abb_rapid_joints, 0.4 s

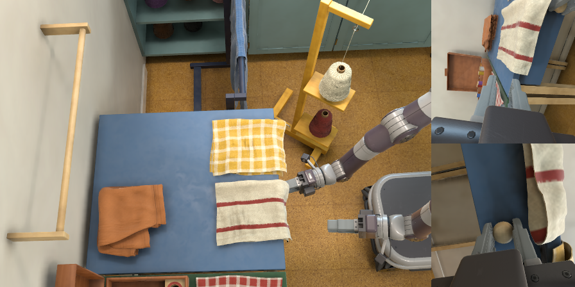R joints -19 95 21 40 5 -65 -92, 684 0 722, 97 23 -2, 2 0 100, 30. L joints 2 27 59 91 -10 -74 -88, 556 167 871, 96 -14 -23, -23 0 -97, 22. Torso joints 650. Base. Camera 847 489 2246, 2 -40 -91, -100 5 -5
T_ROB_R: MoveAbsJ [-18.5,94.5,21.4,39.7,5.5,-64.8,-92.2], vmax, fine, tool0;
T_ROB_R: g_MoveTo 29.6;
T_ROB_L: MoveAbsJ [1.8,26.6,59.0,91.4,-10.0,-73.9,-87.7], vmax, fine, tool0;
T_ROB_L: g_MoveTo 22.0;
Set_torso [649.7];
Set_base [0.0,0.0,0.0];

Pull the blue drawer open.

T_ROB_R: MoveAbsJ [-19.4,90.7,25.5,43.8,6.2,-68.7,-91.9], vmax, fine, tool0;
T_ROB_R: g_MoveTo 23.7;
T_ROB_L: MoveAbsJ [1.8,26.3,59.2,91.8,-10.0,-74.1,-87.7], vmax, fine, tool0;
Set_base [0.3,0.0,0.0];
